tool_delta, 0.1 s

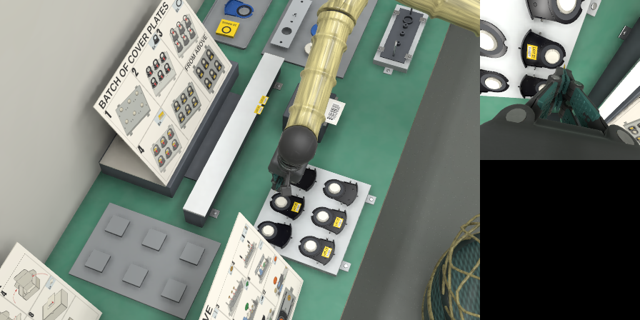R 37 1633 987, -15 97 20, -90 -22 38, 0. Base. Camera 1716, -3 84 54, 100 4 0

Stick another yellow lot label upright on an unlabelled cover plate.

R555474502519501498500 B500500500
